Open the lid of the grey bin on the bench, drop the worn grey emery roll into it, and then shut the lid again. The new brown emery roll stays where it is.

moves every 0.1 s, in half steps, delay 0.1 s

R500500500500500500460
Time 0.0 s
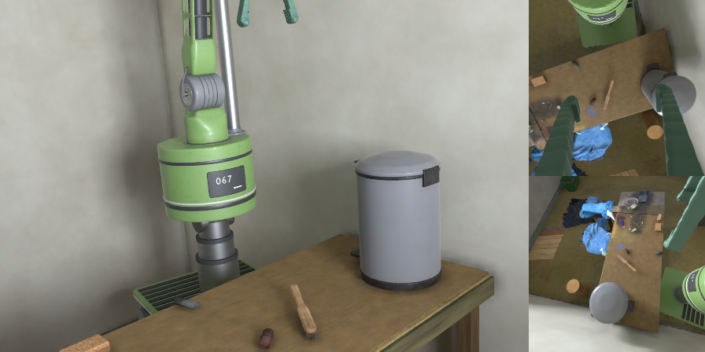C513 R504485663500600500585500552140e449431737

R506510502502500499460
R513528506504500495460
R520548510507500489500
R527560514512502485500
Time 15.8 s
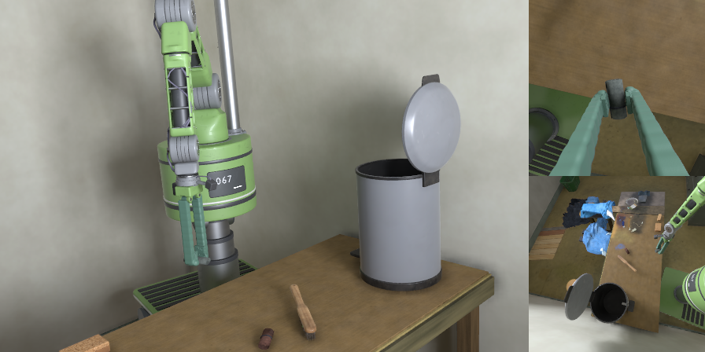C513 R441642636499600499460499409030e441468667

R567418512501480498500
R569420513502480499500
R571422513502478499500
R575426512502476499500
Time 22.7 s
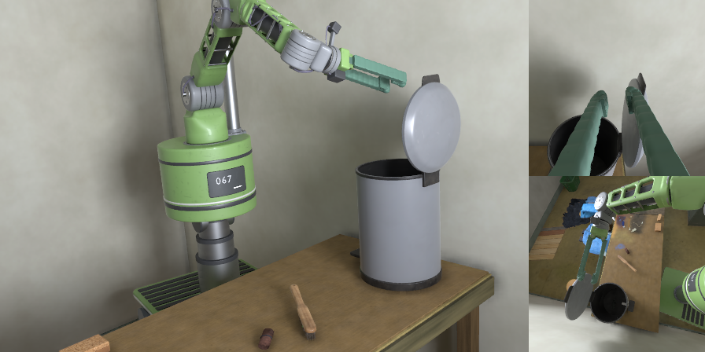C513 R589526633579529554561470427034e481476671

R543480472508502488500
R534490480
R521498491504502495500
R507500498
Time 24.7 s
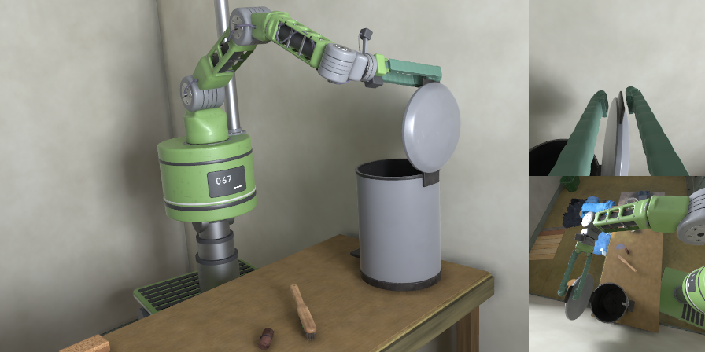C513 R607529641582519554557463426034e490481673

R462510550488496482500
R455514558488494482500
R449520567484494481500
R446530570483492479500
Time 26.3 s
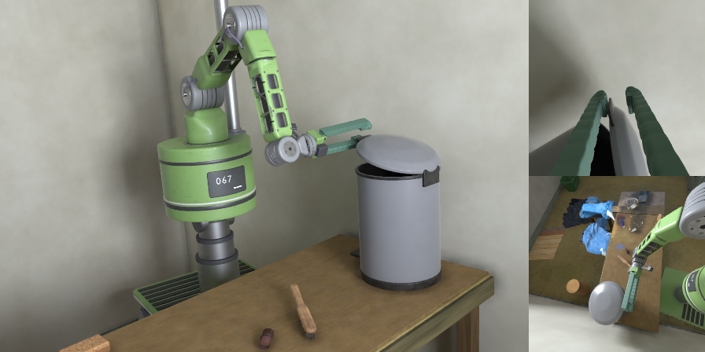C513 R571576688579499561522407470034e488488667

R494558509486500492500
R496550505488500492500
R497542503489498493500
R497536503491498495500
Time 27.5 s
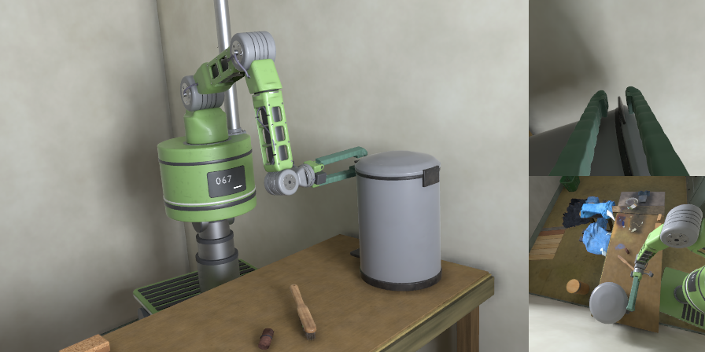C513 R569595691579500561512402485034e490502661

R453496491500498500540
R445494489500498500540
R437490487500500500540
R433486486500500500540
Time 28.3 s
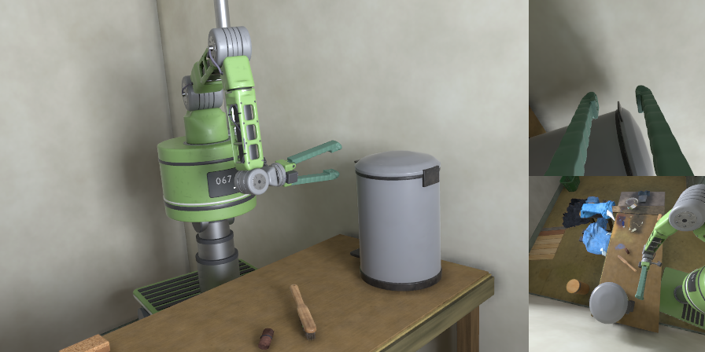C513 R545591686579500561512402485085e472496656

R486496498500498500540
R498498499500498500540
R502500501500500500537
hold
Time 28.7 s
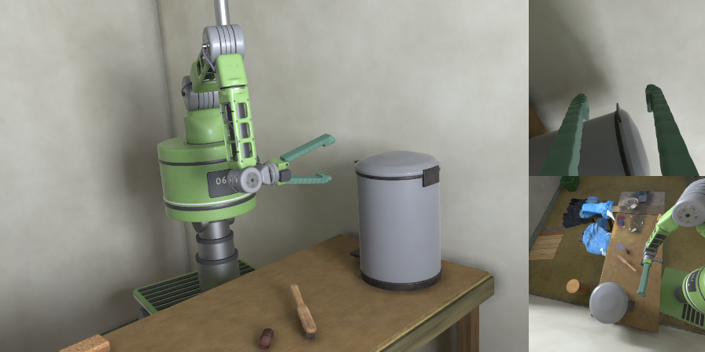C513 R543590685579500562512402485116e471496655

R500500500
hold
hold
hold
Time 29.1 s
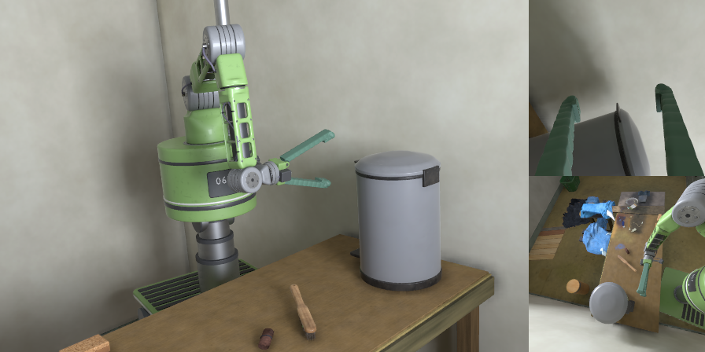C513 R543590685579500561512402485140e471496655

hold
hold
hold
hold
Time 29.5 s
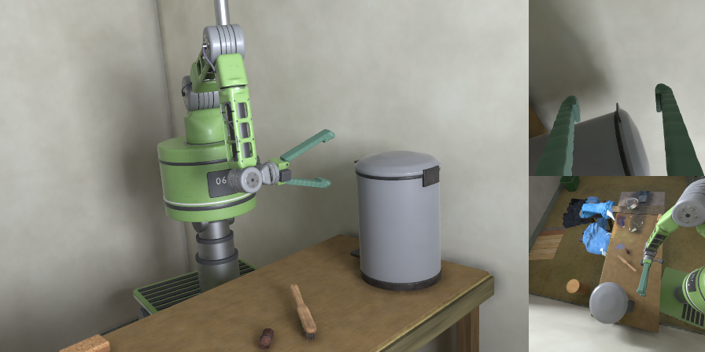C513 R543590685579500562512402485140e471496655

hold
hold
hold
hold
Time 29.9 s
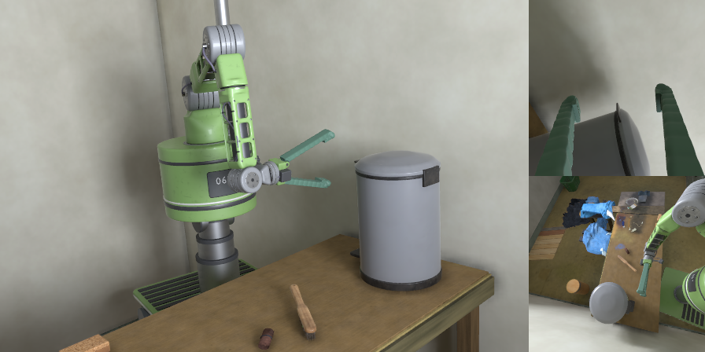C513 R543590685579500562512402485140e471496655

done
